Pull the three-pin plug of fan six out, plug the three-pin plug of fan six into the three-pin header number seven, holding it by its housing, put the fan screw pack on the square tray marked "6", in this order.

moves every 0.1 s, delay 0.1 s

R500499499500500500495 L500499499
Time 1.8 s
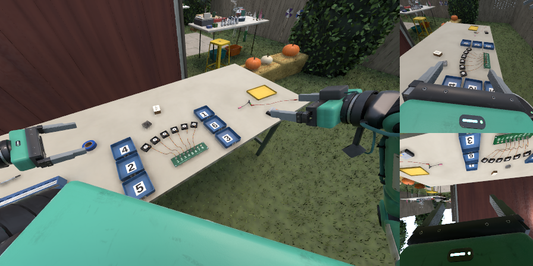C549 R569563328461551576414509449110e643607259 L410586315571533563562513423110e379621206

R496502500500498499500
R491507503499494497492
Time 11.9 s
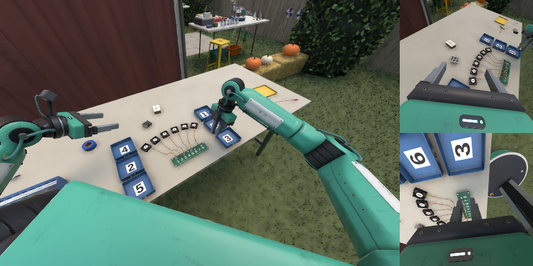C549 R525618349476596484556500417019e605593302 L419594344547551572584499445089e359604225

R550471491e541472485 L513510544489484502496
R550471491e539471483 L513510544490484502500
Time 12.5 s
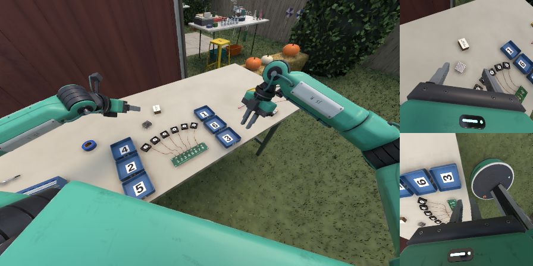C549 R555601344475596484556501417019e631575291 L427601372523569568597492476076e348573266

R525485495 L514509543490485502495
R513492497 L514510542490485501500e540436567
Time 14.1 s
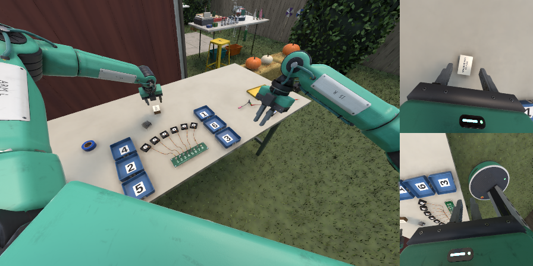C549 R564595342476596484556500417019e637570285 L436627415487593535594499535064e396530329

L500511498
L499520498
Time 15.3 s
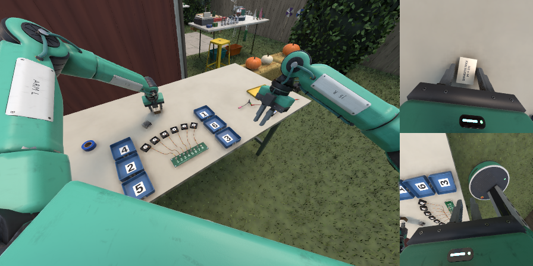C549 R564595342476596484556500417019e637570285 L435642416487593535594500535041e406530335

L500499499500500500490
L500497498500500500490
L500490498500500500490
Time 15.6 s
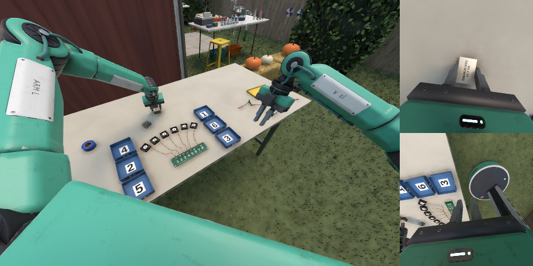C549 R564595342476596484556500417019e637570285 L435642417487593535594500535039e406530335

L500482499
L500476499
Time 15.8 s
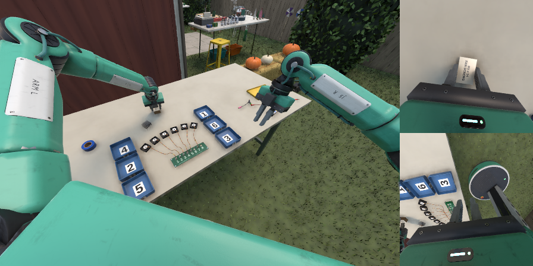C549 R564595342476596484556500417019e637570285 L435640416487593535594500535039e406529334

L501475498
L501477499
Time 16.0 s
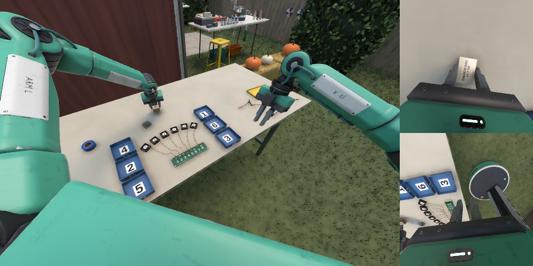C549 R563595342476596484556500417019e637570285 L435636416487593535594500535039e405527333

L500483499
L500490499
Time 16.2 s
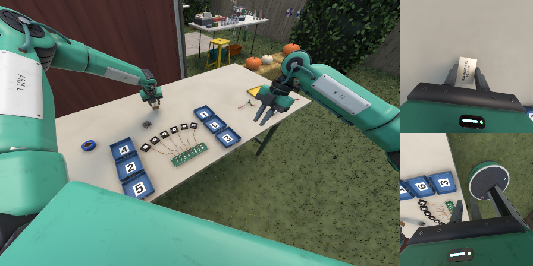C549 R563595342476596484556500417019e637570285 L435631417487593535594500535039e404525332

hold
hold
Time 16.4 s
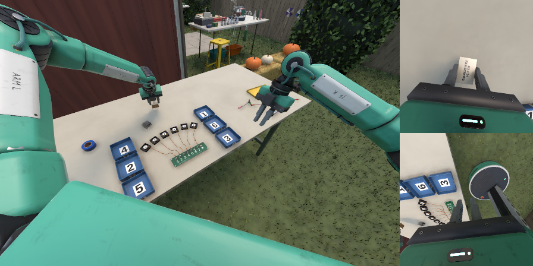C549 R564595342476596484556500417019e637570285 L435629417487593535594500535039e404524331

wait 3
L501498498
hold
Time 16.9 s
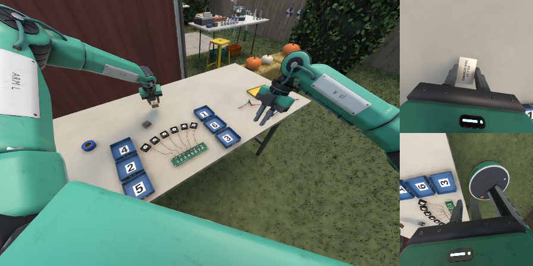C549 R563595342476596484556500417019e637570285 L435629417487593535594500535039e404524331

L500497498
L500498498
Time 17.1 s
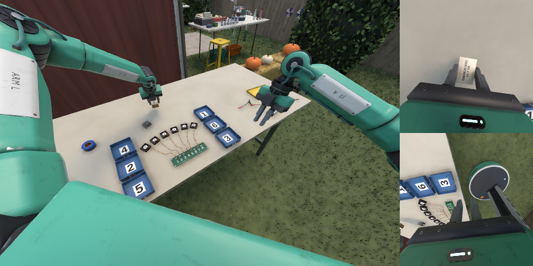C549 R563595342476596484556500417019e637570285 L435629416487593535594500535039e404523331

hold
L500498497500501500500
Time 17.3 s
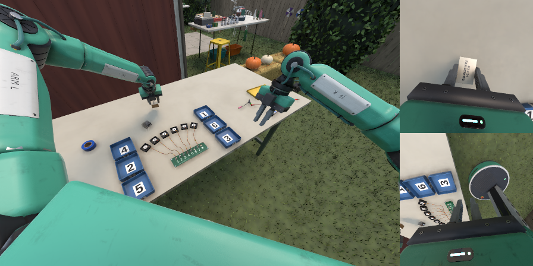C549 R563595342476596484556500417019e637570285 L435629416487593535594500535039e404523331

L498492488500504500500
L494486477500507500500
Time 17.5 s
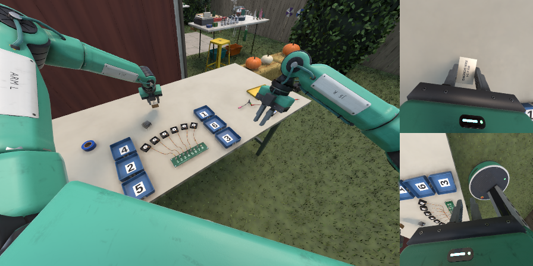C549 R563595342476596484556500417019e637570285 L435628416487593535594500534039e403523330

L491479465500511500500e468487475
L489475458500514500500e460487467
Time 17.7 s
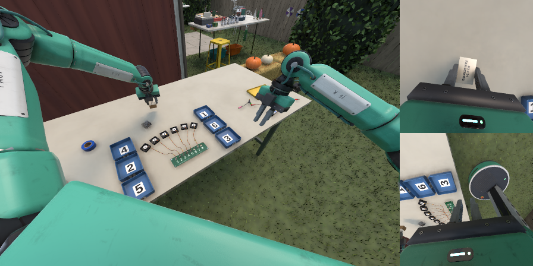C549 R563595342476596484556500417019e637570285 L433625410489593536596500528039e399520327

L488473454500515500500e457489461
L488472453499516500500
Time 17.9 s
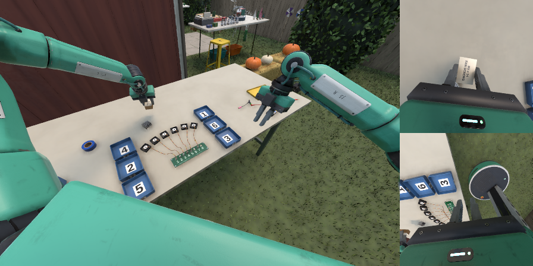C549 R564596342476596484556500417019e637570285 L431620401494593537598500517039e391518320

L488472452499516500500
L488473452499516501500
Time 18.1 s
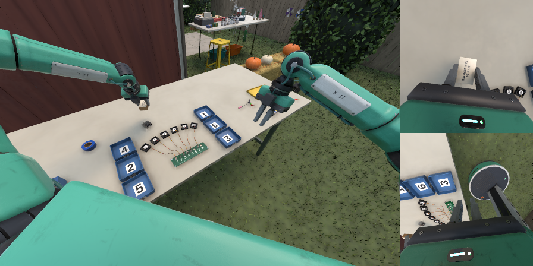C549 R564596342476596484556500417019e637570285 L429614392498593538600500506039e381516311

L488473451499515501500
L488473453499515500500
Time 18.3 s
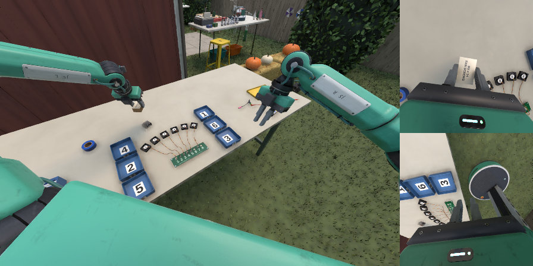C549 R564596342476596484556500417019e637570285 L426609382502593538600500494039e372516300

L490477459499513500500e465529457
L492482466499511500500e469542466
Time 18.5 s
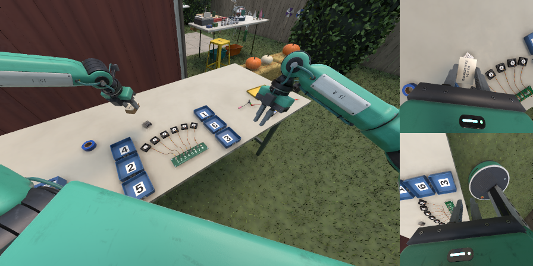C549 R564596343475596484556500417019e637570285 L424603373507592538599499484039e363521289

L492484471499509501500e472556473
L493486474499508501500e480544477
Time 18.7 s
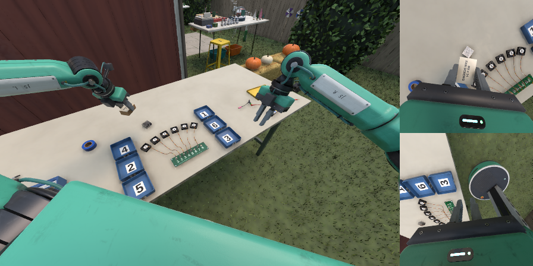C549 R564595343476596484556500417019e637570285 L423600367510592537597499476039e356529281

L495488478499507500500e490518481
L497492485e497501489
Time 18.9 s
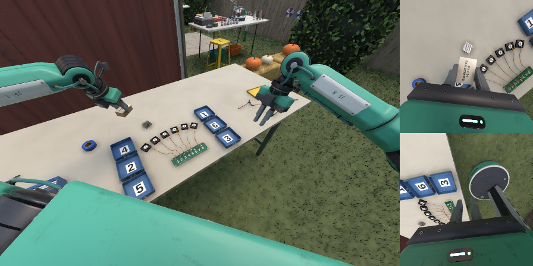C549 R564596343476596484556500417019e638570285 L422598362512593536596500471039e352541276

hold
L499499498500500501500
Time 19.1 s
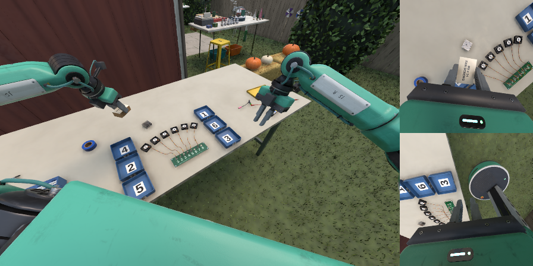C549 R564596343476596484556500417019e637570285 L421596360512593535595499469039e350540273

L499499499
hold
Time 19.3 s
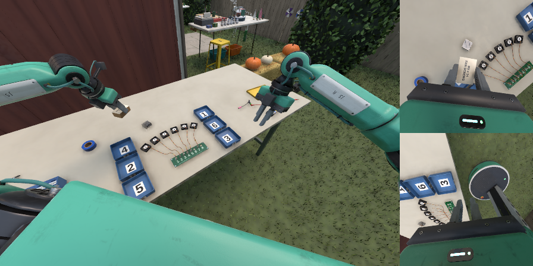C549 R564596343476596484556500417019e637570285 L421596360512593535595500469039e350540273

hold
hold
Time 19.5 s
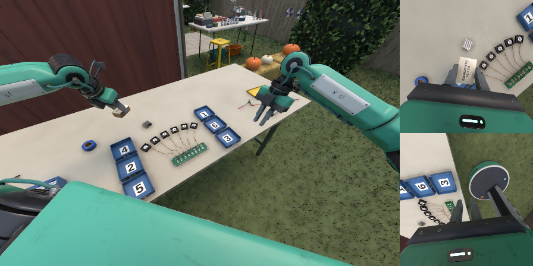C549 R564596343476596484556500417019e637570285 L421596360512593535595500469039e350540273

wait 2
L500500499
L500501500e499511504
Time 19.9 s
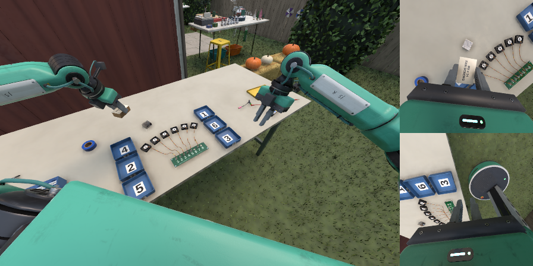C549 R564596343476596484556500417019e637570285 L421596360512593536595500469039e350540273

L499503502e498517505
L499504503e498524507
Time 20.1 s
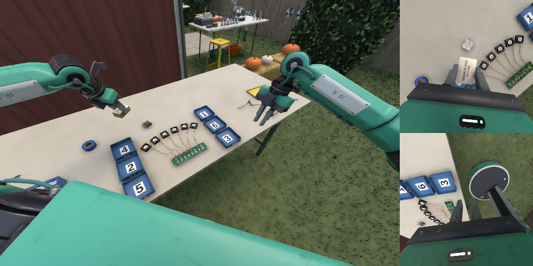C549 R564596343476596484556500417019e637570285 L421597360512593536595500469039e350541273

L499505503500499500500e498527507
L500507503e499534509
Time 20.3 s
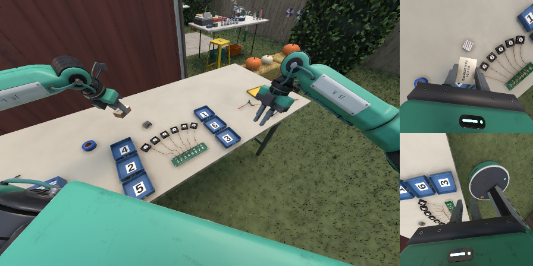C549 R564596343476596484556500417019e637570285 L421598361512593536595500469039e350545274

L500509504500499500500e500538510
L501511505e501542512
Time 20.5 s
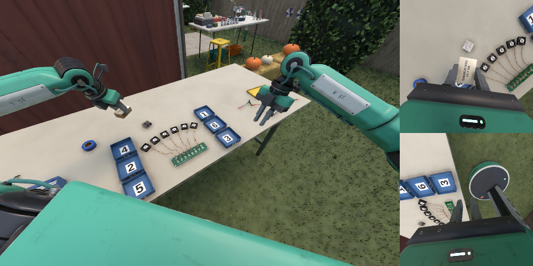C549 R564596343476596484556500417019e637570285 L421600363512593536595500469039e350551276

L504514507e504542514
L508517510e507540517
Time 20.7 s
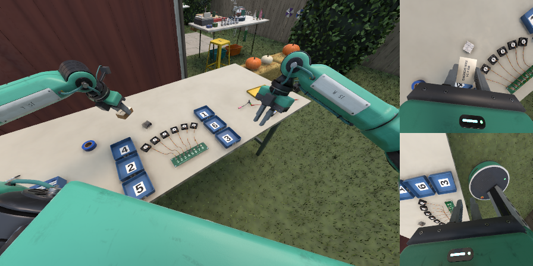C549 R564596343476596484556500417019e637570285 L421603364512593536595500470039e350558278

L513519513e510537521
L519523515500502500500e514535525
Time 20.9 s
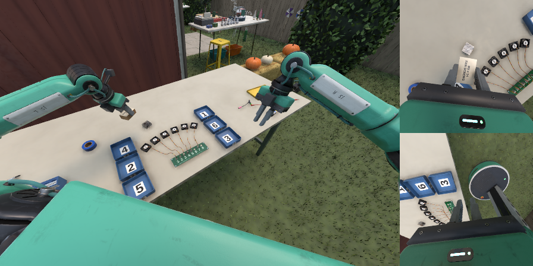C549 R564596343476596484556500417019e637570285 L423606367512593536595500470039e351566281

L527525517500504500500e518536529
L537526519501505500500e524534535
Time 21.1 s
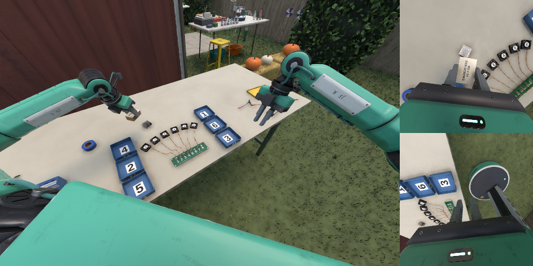C549 R564596343476596484556500417019e637570285 L427611370512593535595500468039e354573285

L549525521501507500500e530531542
L560522521501510500500e537528547
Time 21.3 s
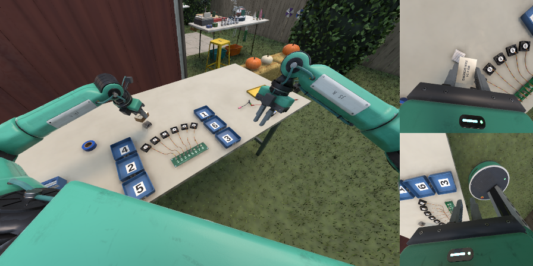C549 R564596343476596484556500417019e637570285 L436617375514593535593500464039e358580292

L568519520500512500500e542523549
L574514517500513500500e546515550
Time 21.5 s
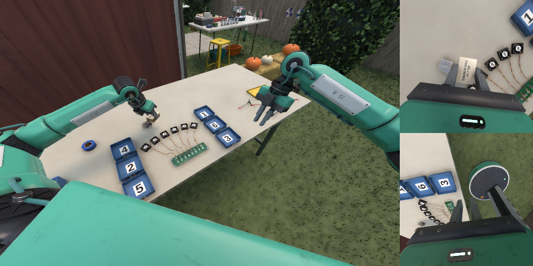C549 R564596343476596484556500417019e637570285 L448622379516593534590500457039e365585301

L576508514501514500500e548508548
L577502511501514500500e550503545
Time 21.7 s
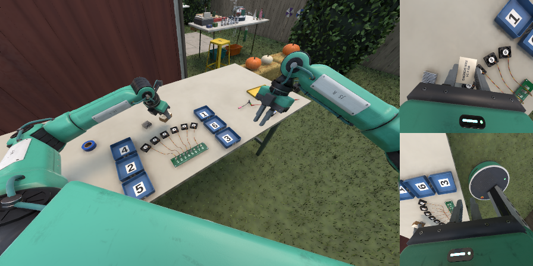C549 R564596342476596484556500417019e637570285 L464625383519593532586500448039e375589312

L576498507500514499500e550498541
L573495504500514499500e550493537
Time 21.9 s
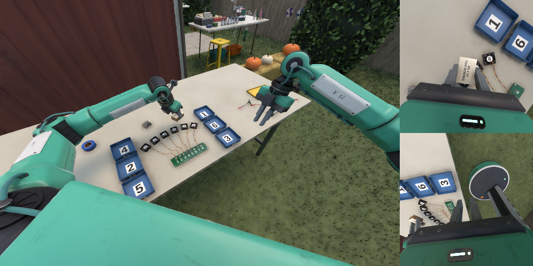C549 R564596342476596484556500417019e637570285 L480625385522593530580500440039e385590321

L568493501500514499500e548491532
L562490499500513500500e546488528
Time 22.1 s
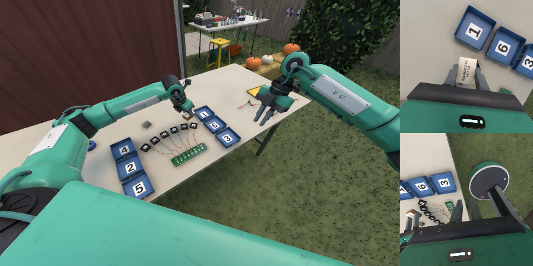C549 R563596342476596484556500417019e637570285 L494625386525593527573500432039e395588329

L556489497500512500500e542487523
L549489496500510499500e538486519
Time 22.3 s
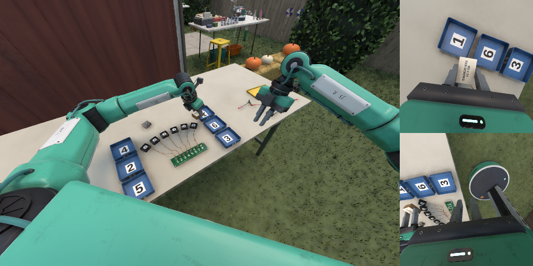C549 R563596342476596484556500417019e637570285 L507623386527593525567500426039e404585335

L542490496500509499500e533487515
L534490496501508500500e527489511
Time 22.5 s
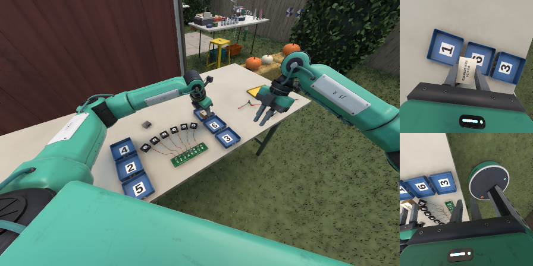C549 R563596342476596484556500417019e637570285 L516621385529593523562500421039e412582339

L527491497501506500500e522491508
L519493497500504499500e518494506
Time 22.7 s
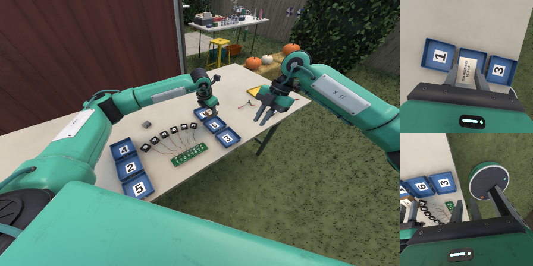C549 R563596342476596484556500417019e637570285 L523619384530593522557501418039e418580341

L511496498e510497503
L504497498500501500500
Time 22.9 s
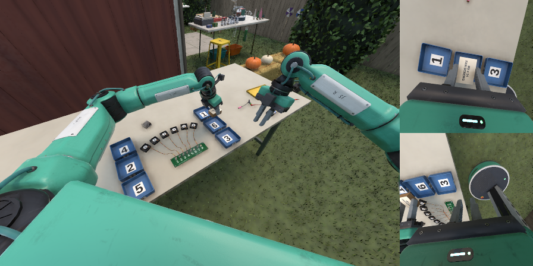C549 R563596342476596484556500417019e637570285 L527618384531593520555500416039e421578343

hold
L499499499
